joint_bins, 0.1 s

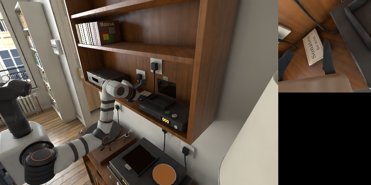R joints 71 -10 93 -8 -108 -162, 597 -170 520, 84 4 -55, -14 -95 -28, 96. Torso joints 790. Camera 130 -689 892, 57 69 -44, 75 -66 -7

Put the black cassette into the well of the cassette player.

128 121 128 121 128 128 255 128
